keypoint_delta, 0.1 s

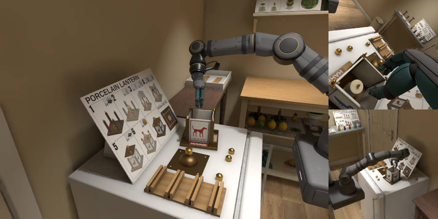R 132 298 743, 3 100 -5, -21 -4 -98, 38, tips 13 14 104, 17 64 106, 3 65 105. Base. Camera 459, -1 40 92, 100 3 0

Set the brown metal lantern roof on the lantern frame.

R481512442507499504484500501t500500500i500500500m500500500 B500500500
